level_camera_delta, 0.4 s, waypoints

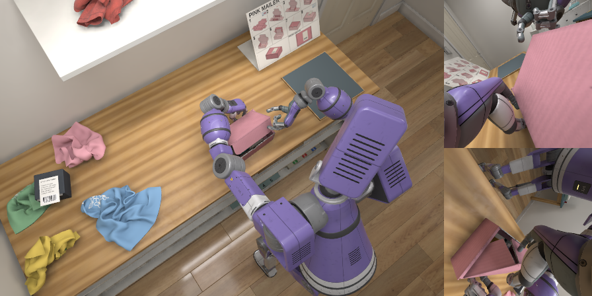R 223 1222 668, -87 46 18, 5 44 -90, 34, tips 15 14 124, 15 82 125, 7 43 74, -10 40 66. L 104 1332 733, 18 98 -3, -83 14 -54, 13, tips 15 -27 125, 15 -67 125, 7 -44 71, -10 -40 66. Base. Camera 2212, 2 92 40, 100 -2 0

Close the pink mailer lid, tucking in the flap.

R487505494503485494474t501522496i501478497m500500497r500500497 L501500500500500500503t500501500i500495500m500500503r500500500 B500500500
